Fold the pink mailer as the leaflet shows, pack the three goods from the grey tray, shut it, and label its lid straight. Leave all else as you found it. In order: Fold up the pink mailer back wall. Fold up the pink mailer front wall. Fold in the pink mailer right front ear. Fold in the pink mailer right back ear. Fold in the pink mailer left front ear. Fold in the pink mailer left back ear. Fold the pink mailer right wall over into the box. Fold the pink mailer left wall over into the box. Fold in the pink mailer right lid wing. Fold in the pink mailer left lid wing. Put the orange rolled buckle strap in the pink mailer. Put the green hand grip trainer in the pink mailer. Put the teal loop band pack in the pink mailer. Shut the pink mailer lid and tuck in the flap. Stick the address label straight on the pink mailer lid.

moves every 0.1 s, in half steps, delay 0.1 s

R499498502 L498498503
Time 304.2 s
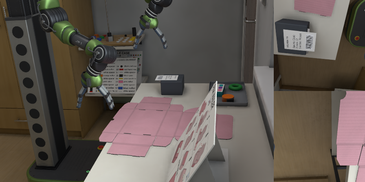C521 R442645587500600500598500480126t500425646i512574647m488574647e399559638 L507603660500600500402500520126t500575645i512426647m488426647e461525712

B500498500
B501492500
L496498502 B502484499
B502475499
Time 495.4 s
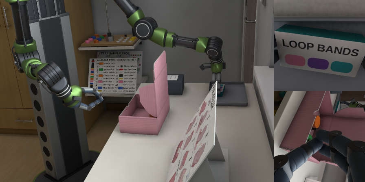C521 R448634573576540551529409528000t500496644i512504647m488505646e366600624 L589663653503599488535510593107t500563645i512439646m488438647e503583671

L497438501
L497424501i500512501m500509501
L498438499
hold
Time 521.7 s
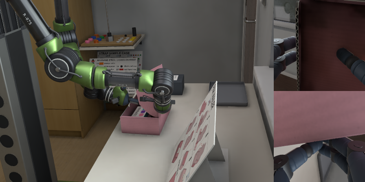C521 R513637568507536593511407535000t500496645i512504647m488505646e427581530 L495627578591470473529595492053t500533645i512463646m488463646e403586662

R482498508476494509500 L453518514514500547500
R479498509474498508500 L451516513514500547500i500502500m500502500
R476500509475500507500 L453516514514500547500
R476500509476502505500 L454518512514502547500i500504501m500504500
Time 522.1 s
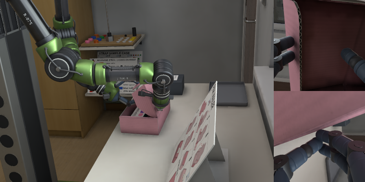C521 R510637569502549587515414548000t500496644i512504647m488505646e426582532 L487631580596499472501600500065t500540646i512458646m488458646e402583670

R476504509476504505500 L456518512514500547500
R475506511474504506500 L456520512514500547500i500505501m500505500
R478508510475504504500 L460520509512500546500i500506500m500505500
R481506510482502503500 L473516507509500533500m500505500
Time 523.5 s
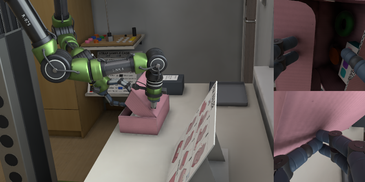C521 R505639571503568573520428566000t500496644i512504646m488505646e421584536 L475637584587542474460591512061t500540646i512462646m488463646e400582674

R476518509486504501500 L473542507i500501501
R477520508491504499500 L476548505m500497501
R480522507494504499500i500496499 L482548503m500496500
R482520508 L485546503i500499501m500495500
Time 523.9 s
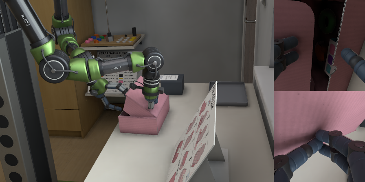C521 R503641572504574567522434572000t500496644i512504646m488505646e418584537 L471644586582552476450585515060t500540646i512463647m488463647e400582674

R484518507496500500500 L490540501
R485516505 L493536500i500497500m500494500
R488514505t500503499i500494499m500497499 L493530500i500497500
R489514503497500501500i500494498 L487524502i500497500m500494500
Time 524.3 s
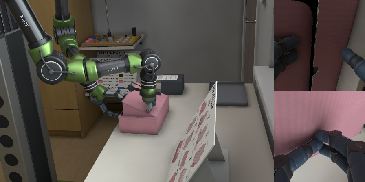C521 R501644573505576565522436573000t500497644i512504647m488505646e416585537 L468653586582552476450585515060t500540646i512463647m488462646e402582673

R491516504 L479512504i500497500
R491520504497500501500 L470496508i500497500
R491522504497500501500t500502499 L457482510i500496500
R491524504497500501500 L445468515m500496501
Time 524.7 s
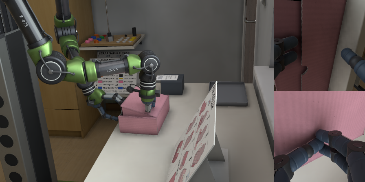C521 R500645573505577564523437574000t500498644i512504647m488505646e416585537 L465655587582552476450585515062t500540646i512462647m488460646e403582675

R494520503497500501500t500501500i500497498m500498499 L436452519i500500499m500502500
R494518503497500501500t500501500m500497499 L444448516i500501500
Rt500502499i500496497m500496498 L466464511m500504500
R495502501t500502499i500494497m500495498 L485486505
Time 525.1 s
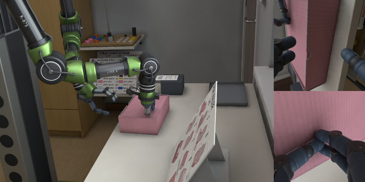C521 R499648573505578563523438575000t500499643i512505647m488505647e416585538 L455647590581553476450585515063t500540646i512460646m488459647e411579684

R496490502t500504498i500490496m500493497 Li500501500
R497466501t500502500i500494498m500495498
R498434499t500504499i500494498m500495498
R498426499t500503499i500495498
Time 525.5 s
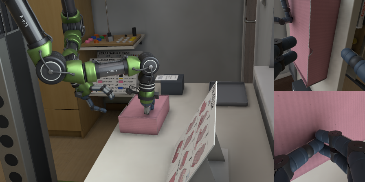C521 R499645574505578562523438575000t500497644i512503647m488504646e415586538 L454646591581553476450585515062t500540646i512460647m488461647e411578684

R498448499i500496498m500497499
hold
Rm500496498
Rt500502499m500496498
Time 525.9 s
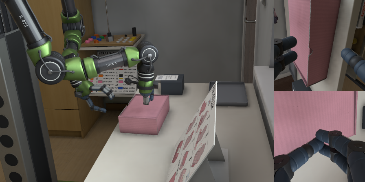C521 R499637573505578562523438575000t500497644i512504647m488505647e415586538 L454646591581553476450585515062t500540646i512461647m488461647e411578684

Rt500499500i500499499m500499499
hold
Ri500498499
Rt500501500m500498499 L498500496
hold
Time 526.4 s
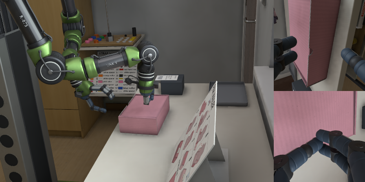C521 R499637573505578562523438575000t500496644i512504647m488505646e415585537 L454646591581553476450585515062t500540646i512461647m488461647e411578684

hold
Ri500498499
Rt500500499
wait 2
Rt500501500 B498500502
B488501508
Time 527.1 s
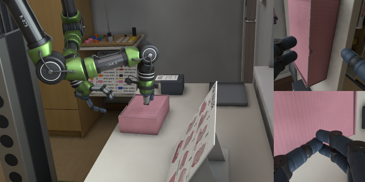C521 R499637574505578562523438575000t500496644i512504646m488505646e415585538 L454646590581553476450585515062t500540646i512461647m488461647e411579684

L496498500 B472503518
B457505528
R485492505 B448505534
B444505537
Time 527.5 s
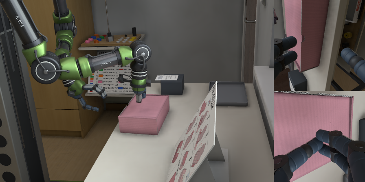C521 R488637584501578563518438576000t500496644i512504646m488505646e407586542 L442646599583553481448585512062t500540646i512461647m488461647e398579689

B445505535
B453505531
L507502495 B467503522
B483501512
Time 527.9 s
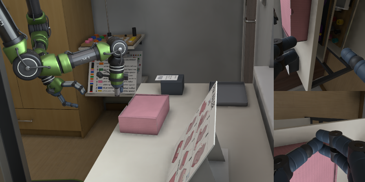C521 R464636603495578562510438578000t500496644i512504646m488505646e388585553 L416646612585552489448585507062t500540646i512461647m488461647e361579697

hold
L508502498501500503500
hold
hold
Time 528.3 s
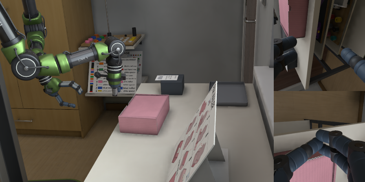C521 R465637603494578562510438578000t500496644i512504646m488505646e388585553 L417646612584553490447585506062t500540646i512461647m488461647e358579697

L493498500
hold
hold
hold
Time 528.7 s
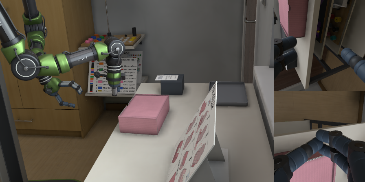C521 R463637603494578562510438578000t500496644i512504646m488505646e387586553 L416646612584553490447585507062t500540646i512461647m488461647e359579697

hold
hold
hold
R501496494 L502498504t500499500i500501500m500501500
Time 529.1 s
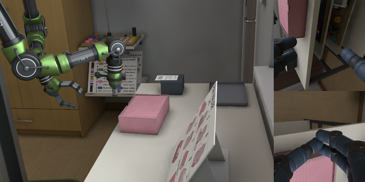C521 R464637603494578562510438578000t500496644i512504646m488505646e388585553 L417646612584553490447585507062t500540646i512461647m488461647e359579697

R527488465498504499500 L530492524499502497500t500491500i500509500m500509500
R555480433496510500500 L563484548499502495500t500488500i500512500m500512500
R575474410494514499500 L585478565500502493500t500488500i500512500m500512500
R580474401492514498500 L591476571500502493500t500488500i500512500m500512500
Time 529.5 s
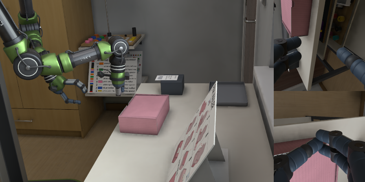C521 R472634594497579561513440579000t500496644i512504646m488505646e392584552 L426644619585551489449586507042t500530646i512470647m488470647e346577696

R583486400492514498500 L592476572500504493500t500497499i500502499m500502499
R583500400492514498500 L592476572501504491500t500490497i500508498m500508498
R582516402492516498500 L592476572499502490500t500496500i500505500m500505500
R578524404492514498500 L594478573499502490500t500492498i500507499m500507499
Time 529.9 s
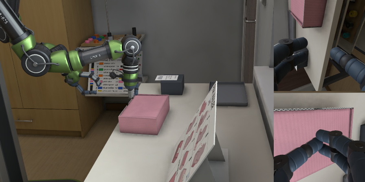C521 R487634576503582558520443580000t500496644i512504646m488505646e403580549 L442640631587548486453588507025t500521644i512478646m488478646e328577677

R568524419494512499500 L594484573500502493500t500501502i500500501m500501501
R550520437495510497500 L594490573500504493500t500497500i500502500m500503500
R528510463497506498500 L594496573500504493500t500491497i500507498m500508498
R511504485t500500499i500499499 L593502575500502493500t500501500i500501500m500500501
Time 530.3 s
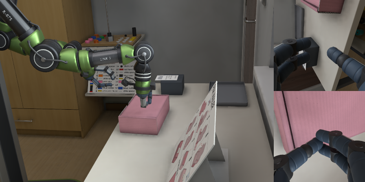C521 R497638564507583555524445580000t500496644i512504646m488505646e411576546 L458638642588544484457590507021t500519645i512480646m488481646e330581661

L593504575500502493500t500504501i500499501m500498501
L591506574500502493500
L594506573500502493500
L594506573500502493500m500499500
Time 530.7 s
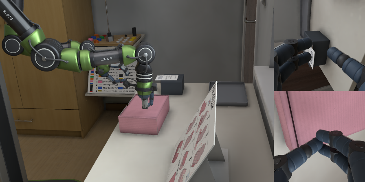C521 R498638563507583555524445580000t500496643i512504646m488504646e412576546 L475639655590540482461592507022t500520645i512481646m488481647e345586652

L594506573500502493500
L591506571500502493500
Rt500501501 L576504560499502495500
L557502545500502496500
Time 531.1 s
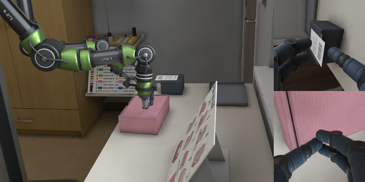C521 R498638563508583555524445580000t500496643i512504646m488504646e412576546 L492640668591535480465594507023t500521645i512481647m488481647e363589654

L532500525
Rt500501500i500498500 L513498510
hold
hold
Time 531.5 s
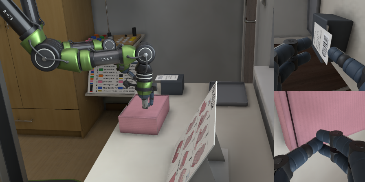C521 R498638563507584555524445580000t500496644i512504647m488504646e411576546 L498640672592534480467594508023t500521645i512481647m488481647e372589656

Ri500498499
hold
hold
hold
L497498501
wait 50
L512520511496500486500
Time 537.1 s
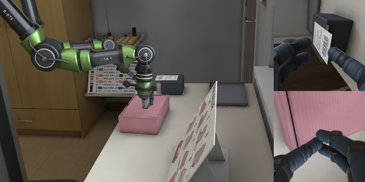C521 R498638563507583555524445580000t500496644i512504647m488504646e412576546 L498640673592534480467594508023t500521645i512481647m488481647e372589656

L527542525493502473500
L536558534492502465500
L537554533494500466500
L535540520496498475500
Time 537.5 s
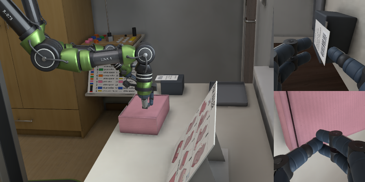C521 R498638563508583555524445580000t500496644i512504647m488504646e412576546 L502646676595521478479598505023t500521645i512481647m488481647e376589658

L535522507496498484500
L533508496498500492500
L527500493
L523498492
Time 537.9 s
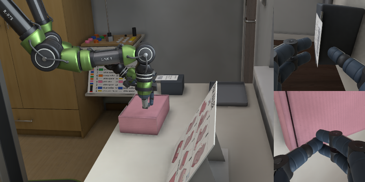C521 R498638563507584554524445580000t500496644i512504647m488504646e411576546 L509651678597509478491600502023t500521645i512481647m488481647e386587662

L519498495
hold
hold
hold
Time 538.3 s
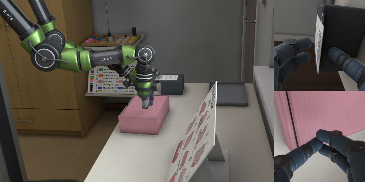C521 R498638563507584555524445580000t500496644i512504647m488504646e411576546 L513651677597508478492600502023t500521645i512481647m488481647e389587663

L498498499
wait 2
Lt500496500i500505500m500505500
hold
Lt500496500i500505500m500505500
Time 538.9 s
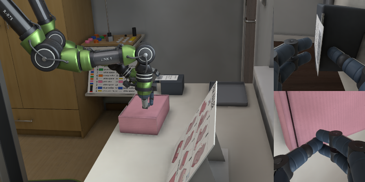C521 R498638563507583555524445580000t500496644i512504647m488504646e411576546 L513651677597509478492600502017t500518645i512484647m488483647e389586663

Lt500496500i500505500m500506500
Lt500496500i500505500m500505500
Lt500496500i500505500m500506500
Lt500496500i500505500m500506500
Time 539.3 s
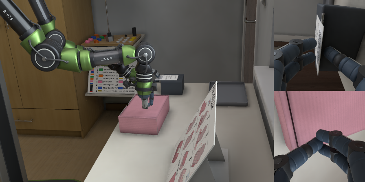C521 R498638563507583555524445580000t500496644i512504647m488504646e411576546 L513651677597509478492600502007t500514645i512489647m488489647e389586663

Lt500496500i500505500m500506500
Lt500496501i500505500m500505500
Lt500496500
L493496500t500495500i500503500m500501499
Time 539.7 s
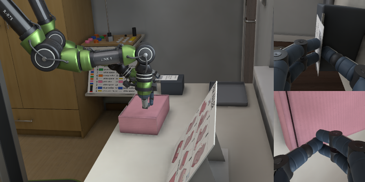C521 R498638563507583555524445580000t500496644i512504647m488504646e411576546 L513651677597509478492600502000t500510646i512493647m488494648e389586663

L485492503501500503500t500494497i500506497m500507497
L472486505501500505500t500485492i500512494m500513494
L458482508502500508500t500478486i500518490m500519490
L445474512502500508500t500477486
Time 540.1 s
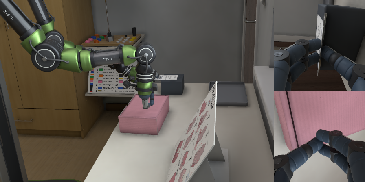C521 R498638563507583555524445580000t500496644i512504647m488504646e411576546 L511650677597511478489599502000t500509646i512495646m488495647e388587662

L442464513501500510500
L440460512503500511500t500479488m500518491
L437456512504500514500
L432450514504500516500t500480489
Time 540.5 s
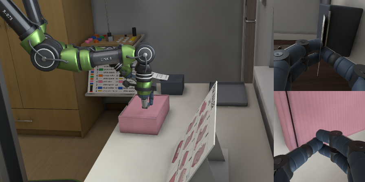C521 R498638563507583555524445580000t500496644i512504647m488504646e412576546 L499643680596519478482598504000t500507644i512496646m488496646e374589657

L422440511503500518500
L424436495503500518500
L446444457504502514500
L473456420
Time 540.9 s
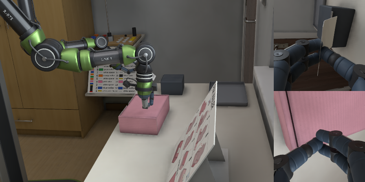C521 R498638563507583555524445580000t500496644i512504647m488504646e412576546 L486633679593530479471595507000t500507644i512496646m488496646e363589652

L491468391501502503500
L500474380500504500500
L502474376500504500500
L502478376500504500500
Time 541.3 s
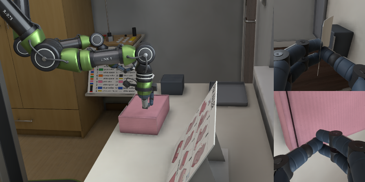C521 R498638563507583555524445580000t500496644i512504647m488504646e412576546 L486629662592532478469595508000t500507644i512496646m488496646e357588652

L500484375499504502500
L501492374
L501498374500504500500
L501500374500504500500
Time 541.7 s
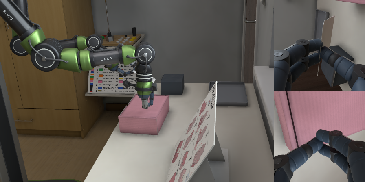C521 R498638563507583555524445580000t500496644i512504647m488504646e412576546 L486626637592533476468595508000t500507644i512496646m488496646e355588657

L501502374500506500500
L501502374
L501504374499504502500
L501506374499504502500
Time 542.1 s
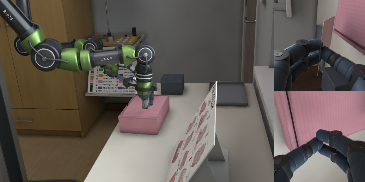C521 R498638563507584555524445580000t500496644i512504647m488504646e412576546 L487627617591533475469595509000t500507644i512496646m488496646e359588658

L500510375
L501516383501504503500
L499516398501504503500
L500512424
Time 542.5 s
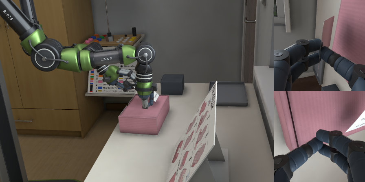C521 R498638563507583555524445580000t500496644i512504647m488504646e412576546 L487629595590534473468594510000t500507644i512496646m488496646e368589656

L499506458
hold
hold
L497498501m500519490
